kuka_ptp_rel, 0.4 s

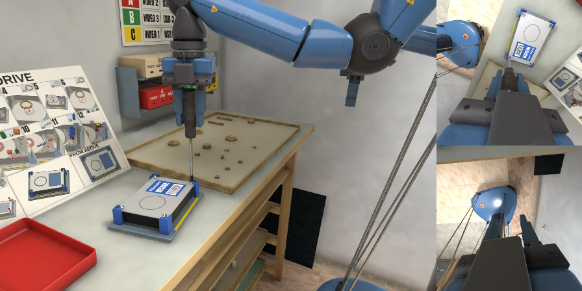R joints 4 -35 137 0 -101 -1, 222 -225 150, 1 0 -100, -5 -100 0, 45. L joints 9 22 88 0 -110 92, 553 288 187, -1 0 -100, 98 18 -1, 30. Torso joints 845. Base. Camera 300 830 360, 31 -88 -36, -94 -34 2

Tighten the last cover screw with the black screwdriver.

R: PTP_REL {A1 -0.06, A2 0.09, A3 -0.05, A4 -0.01, A5 -0.06, A6 0.06}
L: PTP_REL {A1 0.06, A2 -0.24, A3 -0.82, A4 0.08, A5 1.24, A6 13.51}
L: GRIP(0.2)
